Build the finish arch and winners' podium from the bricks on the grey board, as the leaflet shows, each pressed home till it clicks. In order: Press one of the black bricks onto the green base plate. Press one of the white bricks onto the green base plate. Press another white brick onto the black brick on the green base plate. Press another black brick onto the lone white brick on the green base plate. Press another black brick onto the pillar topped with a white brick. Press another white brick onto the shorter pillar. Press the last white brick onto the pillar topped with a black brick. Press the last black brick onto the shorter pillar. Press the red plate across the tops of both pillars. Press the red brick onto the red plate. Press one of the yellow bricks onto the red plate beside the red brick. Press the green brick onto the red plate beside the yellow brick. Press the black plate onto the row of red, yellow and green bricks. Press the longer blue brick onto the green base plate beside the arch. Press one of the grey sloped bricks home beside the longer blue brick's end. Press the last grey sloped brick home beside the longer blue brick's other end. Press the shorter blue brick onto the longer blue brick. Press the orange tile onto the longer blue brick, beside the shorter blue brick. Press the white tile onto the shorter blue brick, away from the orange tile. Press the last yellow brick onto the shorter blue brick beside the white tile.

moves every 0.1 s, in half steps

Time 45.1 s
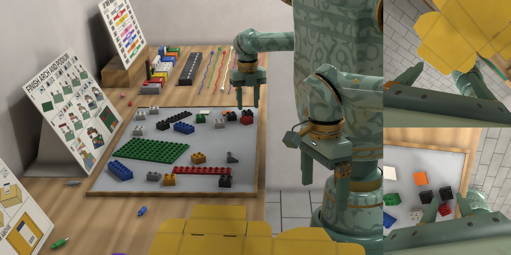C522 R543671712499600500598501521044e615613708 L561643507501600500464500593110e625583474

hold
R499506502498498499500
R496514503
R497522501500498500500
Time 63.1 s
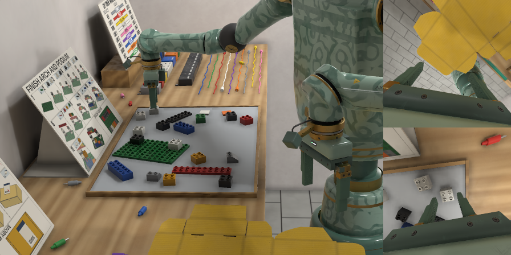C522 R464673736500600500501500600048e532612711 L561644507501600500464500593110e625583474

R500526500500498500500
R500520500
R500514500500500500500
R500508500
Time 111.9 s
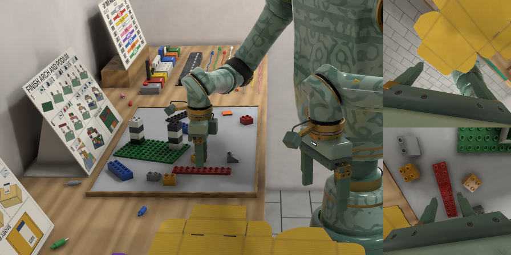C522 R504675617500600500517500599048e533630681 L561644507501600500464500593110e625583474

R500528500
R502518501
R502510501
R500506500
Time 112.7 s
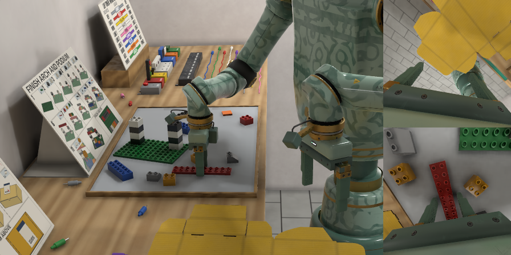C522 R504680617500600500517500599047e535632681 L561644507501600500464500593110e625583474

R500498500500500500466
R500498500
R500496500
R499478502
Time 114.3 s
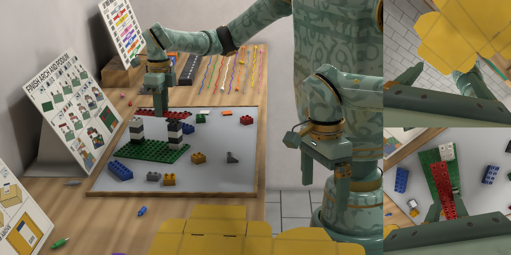C522 R475652656500600500538500592031e526612705 L561644507501600500464500593110e625583474

R464508556500506500500e507498508
R480518532502504501500e507508499
R494520513
R499518502
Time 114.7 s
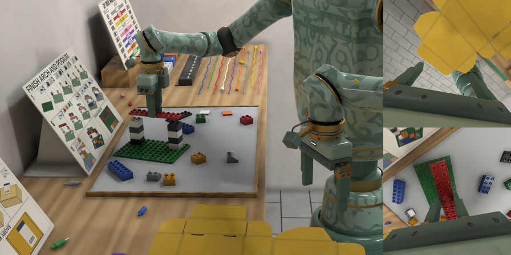C522 R471655662500600500540500592031e527613705 L561644507501600500464500593110e625583474

R500512500
hold
hold
hold
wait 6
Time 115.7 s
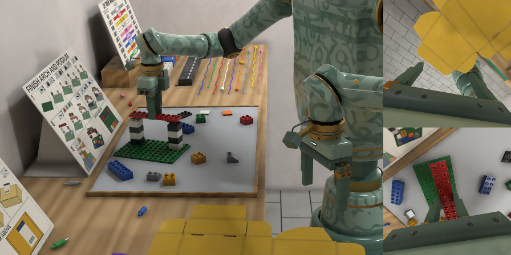C522 R471657662500600500540500592031e528614705 L561644507501600500464500593110e625583474

R500502500
R498506499503500499500
R498506499
R498506499
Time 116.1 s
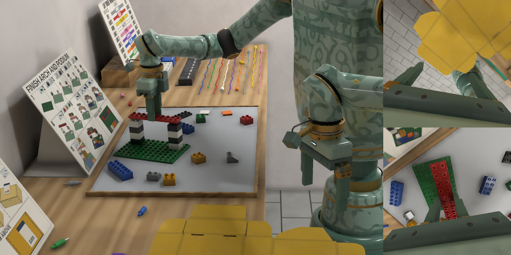C522 R471658662500600501540499592031e527614704 L561644507501600500464500593110e625583474

R500508500
R502508501
R502510501
R502518501
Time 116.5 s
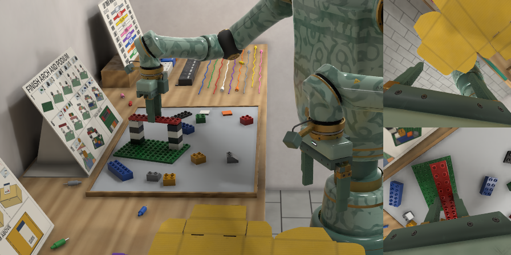C522 R470659662500600501540499592031e527615704 L561643507501600500464500593110e625583474

R502522501
R502526501
R502526501
hold
R502524501
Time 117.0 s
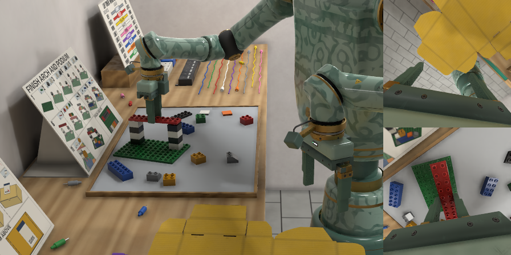C522 R470659662499600501540499592031e528615703 L562644507501600500464500593110e625583474

hold
hold
R502508501
R502494501
R502492501502500501500
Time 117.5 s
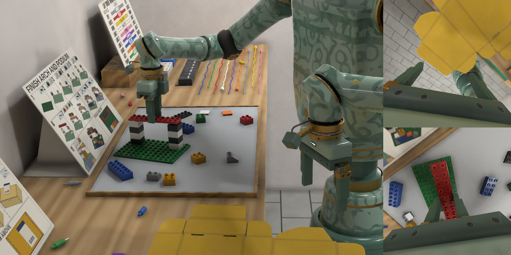C522 R470659662500600501540499592031e528615704 L561644507501600500464500593110e625583474

R499492502502500505500e505504498
R500496500502500505500
R500500500
R499504502501500503500
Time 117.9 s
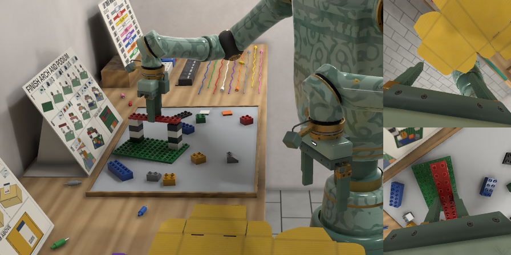C522 R470658662497600502540499592031e528615704 L561643507501600500464500593110e625583474

R502508501
R502510501
R502516501
R502518501
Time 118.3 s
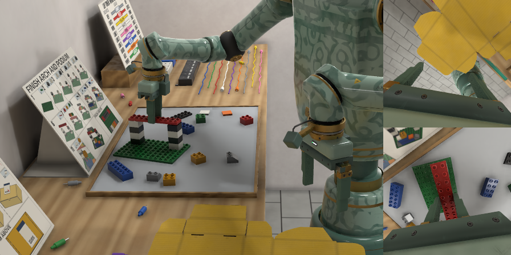C522 R470659662496600502540499592031e529616703 L562643507501600500464500593110e625583474

R502522501
R502522501
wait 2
R502510501
R502502501499500497517
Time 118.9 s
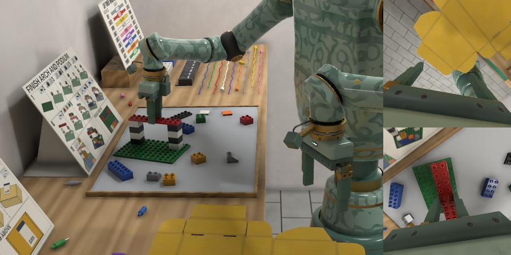C522 R470660662495600503540500592031e529616704 L562644507501600500464500593110e625583474

R502500501
hold
hold
R502494501
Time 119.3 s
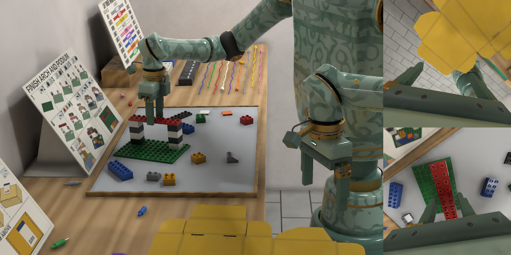C522 R471660662496600502540499592048e529616704 L561643507501600500464500593110e625583474

R508478506500502500500
R518462518500508500500
R542466541498516499500e527470553
R565482563499524497500e555466574
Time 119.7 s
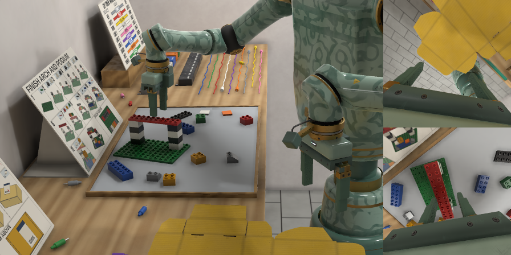C522 R475654667496600502546500589048e532611711 L561644507501600500464500593110e625583474

R580500573499528497500e575462579
R585512571499530497500e585464573
R585518567499530497500e593472559
R588520561499528497500e601486543
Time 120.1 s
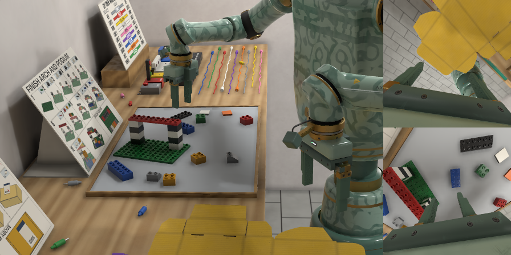C522 R493655682498600502564500577048e550604726 L561644507501600500464500593110e625583474

R594520558499528497500e612500526
R598520550499530497500e621512508
R600518545499530497500e625514495
R604520542501530498500e631512482
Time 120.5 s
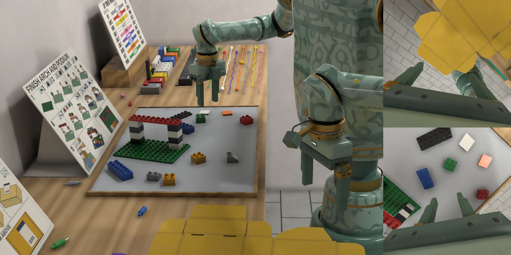C522 R513659693499600500579501561048e576607729 L561643507501600500464500593110e625583474

R605522536501530498500e631508469
R606524530501528498500e629504454
R593530524501526498500e613504447
R578536518499522497500e592504445
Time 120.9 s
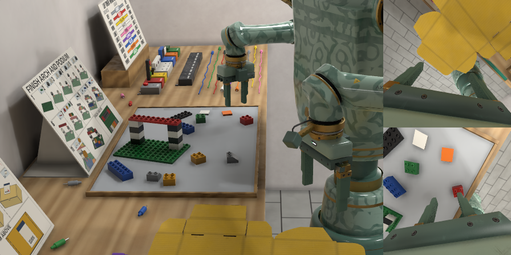C522 R534664699499600500590501544048e604608720 L561643507501600500464500593110e625583474

R550536511501514498500e558508455
R524530505501506498500e525510472
R508520502
R502512501
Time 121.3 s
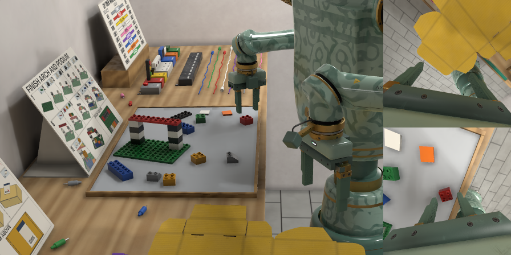C522 R541670701500600500593500538048e612610713 L561643507501600500464500593110e625583474

R500506500
hold
hold
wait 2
R498508495500490500500
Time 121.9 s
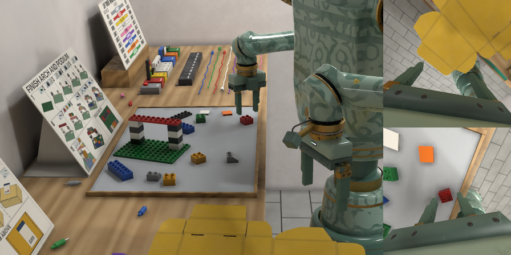C522 R541671701500600500593500538048e612610713 L561644507501600500464500593110e625583474

R496516489500482500500
R496520494500486500500
R499522497
R500520500
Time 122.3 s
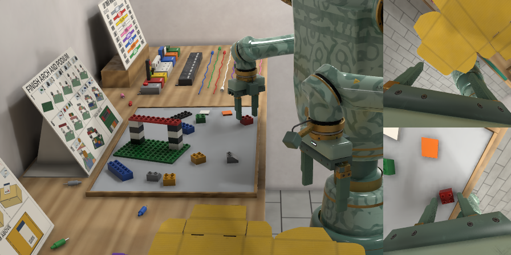C522 R541675700500600500589500546048e611612712 L561644507501600500464500593110e625583474

R500514500
R500508500
hold
hold
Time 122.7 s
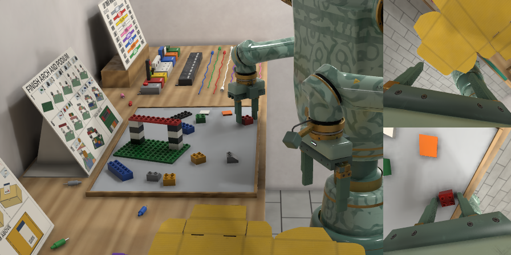C522 R541678700500600500589500546048e611613711 L561644507501600500464500593110e625583474

R502500501500500500460
R502500501500500500460
R500500500500500500469
hold
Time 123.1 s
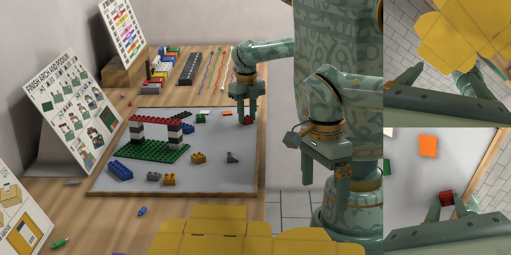C522 R541678700500600500589500546031e611613711 L561644507501600500464500593110e625583474

R496496498
R483484494500498500500
R463470484500494500500
R437462474500484500500
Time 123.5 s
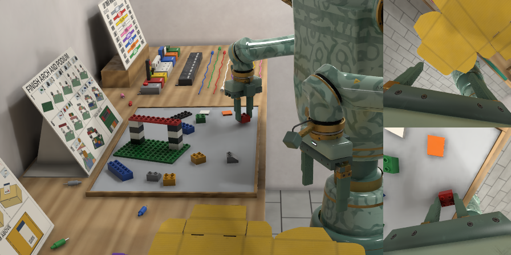C522 R537674698500600500588500548031e607613714 L561644507501600500464500593110e625583474

R415460465500478500500e393512545
R404460459500476500500e375508541
R403462457498476499500e369498536
R403460457497474501500e369488527
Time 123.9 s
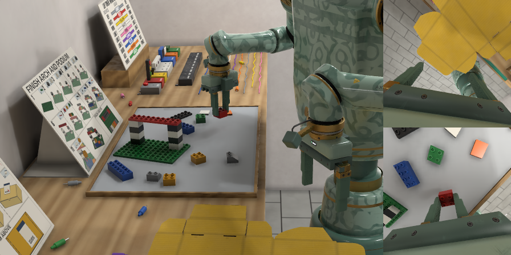C522 R520667690500600501579499561031e580614723 L561643507501600500464500593110e625583474

R403460457497474501500e372484515
R405462458499476502500e377482502
R403462457499476502500e385484488
R405460458497474501500e394488475
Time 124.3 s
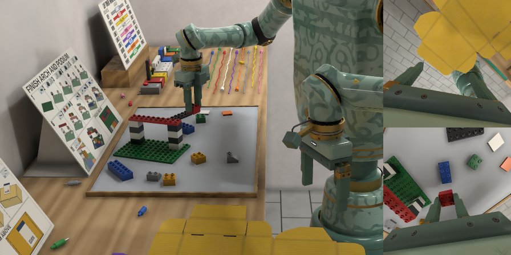C522 R499659681501600501567499575031e553610724 L561644507501600500464500593110e625583474

R403460457497474501500e400494459
R404462455497474501500e408502448
R406466456499474502500e415506438
R412478457499478502500e427512431
